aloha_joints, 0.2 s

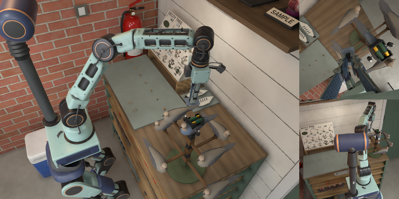R joints 3 29 -41 60 19 97 -18, 503 -233 381, 1 1 -100, -35 -94 -1, 11. Torso joints 328. Base. Camera 35 -785 1092, 30 63 -72, 90 -43 0
[0.046, 0.500, -0.722, 1.054, 0.335, 1.692, -0.310, 0.08, 0.328, 0.000, 0.000, 0.000]

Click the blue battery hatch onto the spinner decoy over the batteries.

[0.192, 0.541, -0.685, 0.907, 0.342, 1.784, -0.536, 0.00, 0.328, 0.000, 0.000, 0.000]
